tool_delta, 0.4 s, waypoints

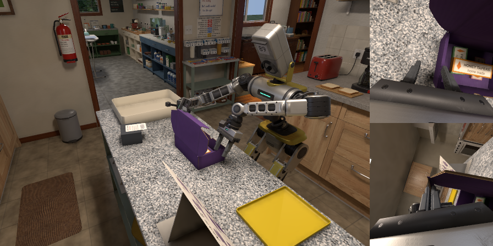R -9 482 1030, 7 -23 -97, -44 87 -24, 2. L 158 599 853, -38 90 -20, -47 -1 88, 52. Base. Camera 1529, 0 47 88, 100 1 0

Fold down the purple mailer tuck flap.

R500503500504501493498 L498499503501499500499 B500500500
